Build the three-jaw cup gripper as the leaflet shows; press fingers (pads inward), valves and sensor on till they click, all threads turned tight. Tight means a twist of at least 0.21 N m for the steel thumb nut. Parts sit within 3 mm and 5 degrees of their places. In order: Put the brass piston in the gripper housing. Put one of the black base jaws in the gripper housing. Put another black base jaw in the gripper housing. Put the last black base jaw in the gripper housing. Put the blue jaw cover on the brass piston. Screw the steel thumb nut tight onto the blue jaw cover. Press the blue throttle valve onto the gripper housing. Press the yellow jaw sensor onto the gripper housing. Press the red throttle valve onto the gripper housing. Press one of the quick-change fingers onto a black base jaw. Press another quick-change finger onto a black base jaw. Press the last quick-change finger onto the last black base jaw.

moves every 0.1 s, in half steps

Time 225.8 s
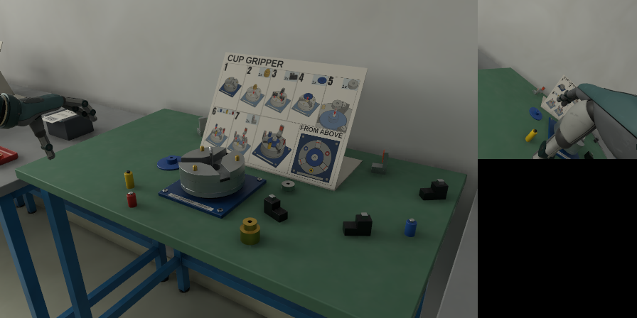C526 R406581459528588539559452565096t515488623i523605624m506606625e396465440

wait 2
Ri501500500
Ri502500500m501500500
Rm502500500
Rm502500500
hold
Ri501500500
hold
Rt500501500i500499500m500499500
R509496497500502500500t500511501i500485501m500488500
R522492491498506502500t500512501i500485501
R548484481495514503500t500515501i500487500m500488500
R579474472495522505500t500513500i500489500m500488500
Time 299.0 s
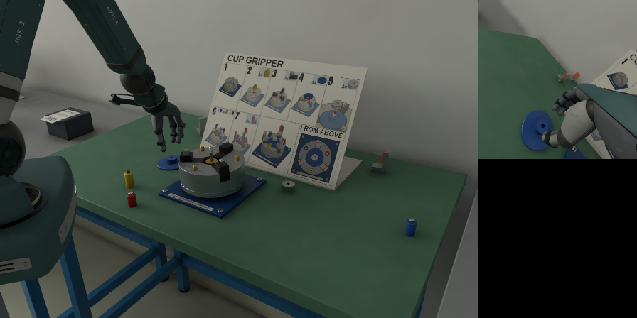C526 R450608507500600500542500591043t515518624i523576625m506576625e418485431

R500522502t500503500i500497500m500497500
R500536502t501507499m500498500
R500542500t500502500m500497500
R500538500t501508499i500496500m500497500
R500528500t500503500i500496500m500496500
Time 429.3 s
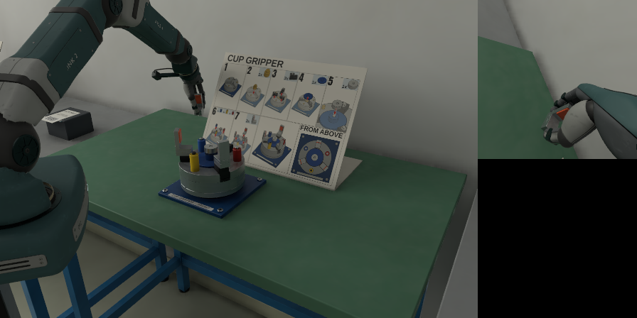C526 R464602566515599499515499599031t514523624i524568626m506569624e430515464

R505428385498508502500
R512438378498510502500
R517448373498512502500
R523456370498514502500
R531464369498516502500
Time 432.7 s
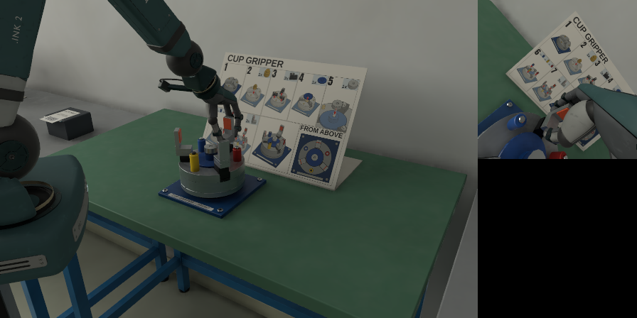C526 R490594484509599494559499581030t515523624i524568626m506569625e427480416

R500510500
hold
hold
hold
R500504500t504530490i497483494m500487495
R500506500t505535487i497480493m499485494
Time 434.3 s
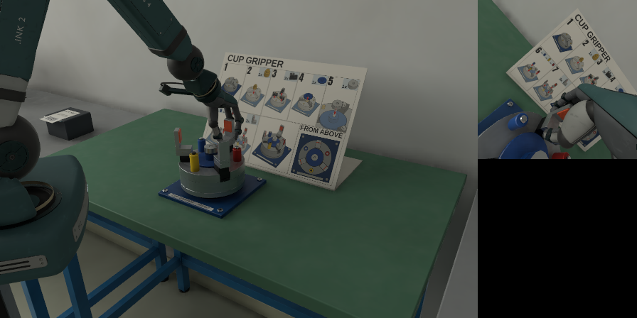C526 R490596484509599494559499581030t515522624i524566625m506567624e428481417

R498490498
hold
Rt504537486i497481494m499485494
hold
R500494500t502529491i498486496m500488496
R500496500t501510498i500495499m500496499
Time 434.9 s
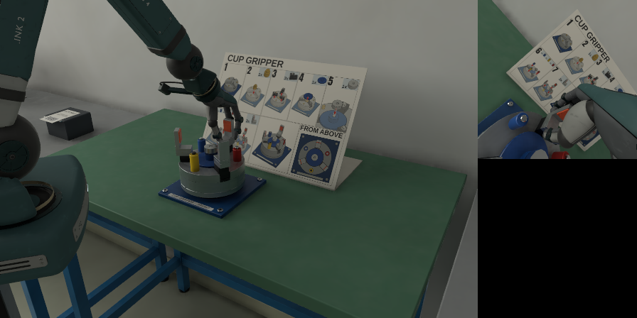C526 R490595484510599494559499581030t515522624i524567625m506567624e427480417

R500498500t500499500i500501500m500501500
Rt500497500i500503500m500503500
Rt500496500i500505500m500505500
Rt501492500i500511500m500511500
Rt500495500i500509500m500508500
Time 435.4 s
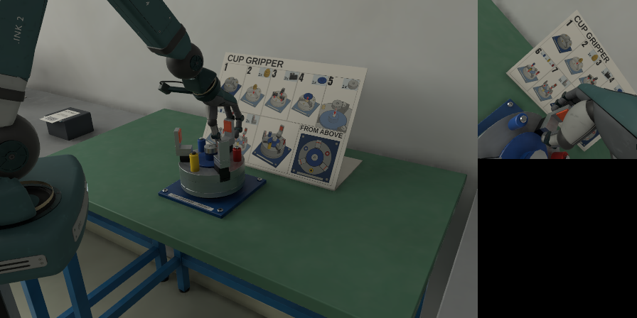C526 R490595484510599494559499581042t515517624i524573625m506573625e427480417

Rt500498500
hold
Rt500501500
R500502498t500501500m500500501
hold
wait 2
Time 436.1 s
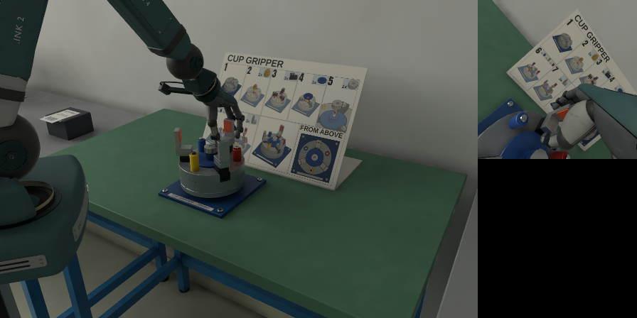C526 R490595484510599494559499581049t515515624i524579625m506578626e427480417

R500484500
R500464500t500494500i500506500m500506500
R500432498500502502500t500487500i500513500m500513500
R497406491497502504500
R487392467492506511500
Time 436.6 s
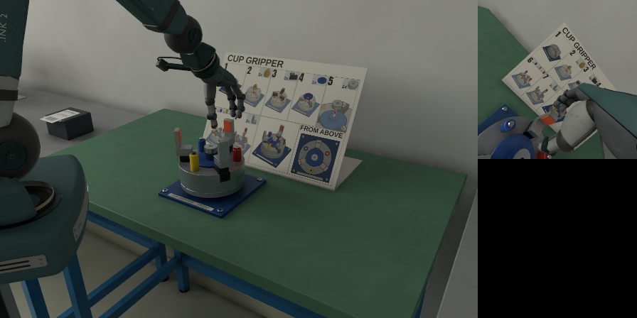C526 R489579483508599493560501580072t515504625i524590625m506590626e421477411

R475396439485512520500
R465408415482516525500
R458422400479520527500
R456434396482520525500
R461446402484520522500
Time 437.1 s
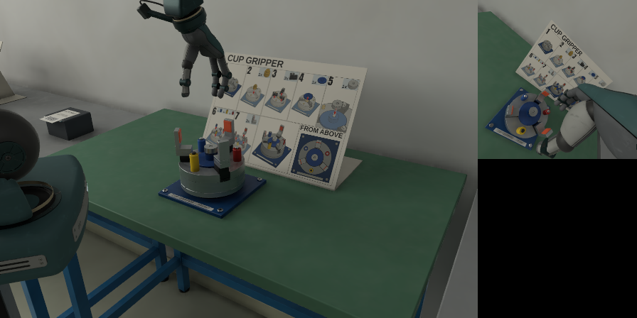C526 R478558459485597480569525568075t515502624i524592625m506591626e405475394

R470460420487516518500
R479472440492512513500
R490484464
R495494481497502504500
hold
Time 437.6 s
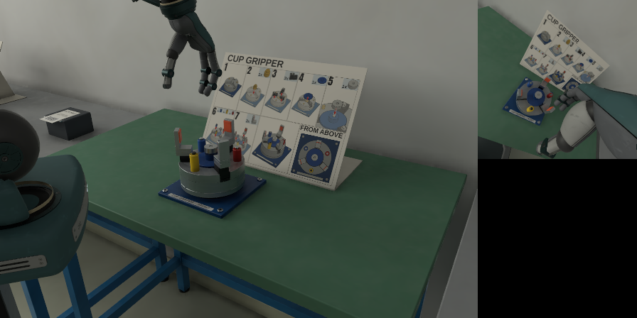C526 R473553449477594476571533562075t515502624i524592625m506591626e397475389

hold
hold
hold
hold
hold
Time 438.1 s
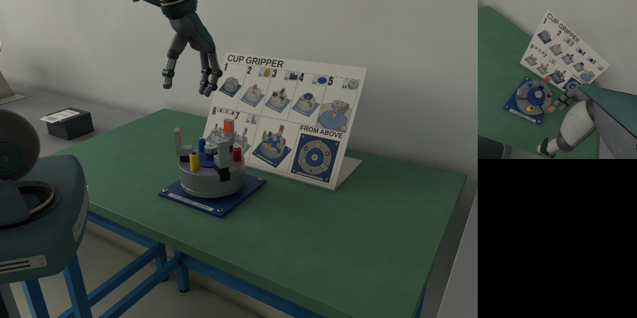C526 R473553448476594476571534561075t515502624i524592625m506591626e398475389

hold
hold
hold
hold
hold
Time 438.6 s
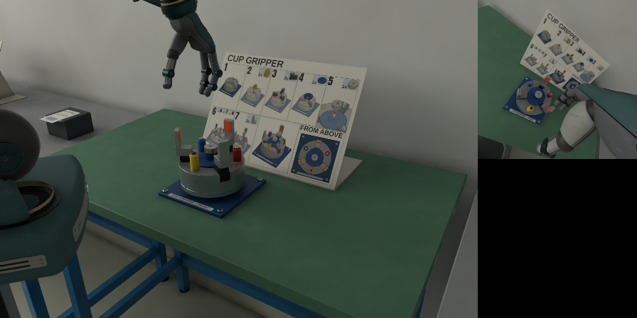C526 R473553448476594476571534561075t515502624i524592625m506591626e398475389

done
